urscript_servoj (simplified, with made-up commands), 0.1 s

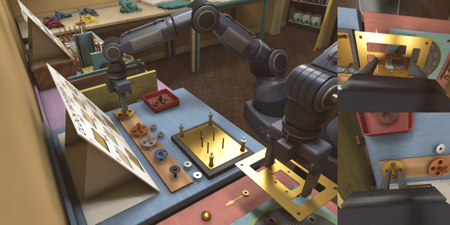R joints 0 50 -29 51 3 76 -19, 609 -374 46, 0 0 -100, -1 100 0, 20. L joints -44 22 -45 101 -5 63 4, 431 208 105, 0 0 -100, -1 100 0, 88. Torso joints 453. Base. Camera 835 442 553, -38 -74 -55, -87 48 -5
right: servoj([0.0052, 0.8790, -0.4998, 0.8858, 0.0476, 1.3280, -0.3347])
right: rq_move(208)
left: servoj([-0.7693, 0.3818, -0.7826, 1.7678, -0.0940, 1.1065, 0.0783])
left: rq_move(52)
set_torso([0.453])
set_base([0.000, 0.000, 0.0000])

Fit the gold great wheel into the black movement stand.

right: servoj([0.0044, 0.8731, -0.4989, 0.8956, 0.0486, 1.3181, -0.3362])
right: rq_move(255)
left: servoj([-0.7706, 0.3801, -0.7829, 1.7663, -0.0947, 1.1095, 0.0790])
left: rq_move(75)
set_base([0.000, 0.000, -0.0005])
